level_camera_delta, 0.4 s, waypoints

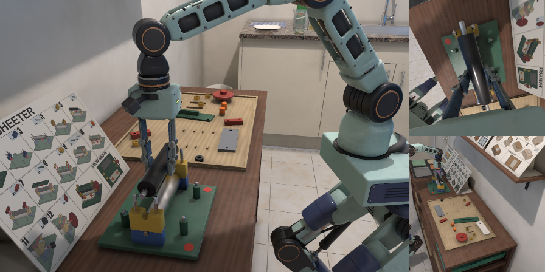R -103 402 687, 0 100 -2, -98 1 20, 38. Base. Camera 548, 0 44 90, 100 1 0

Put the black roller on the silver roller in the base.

R501527501500500500488 B500500500
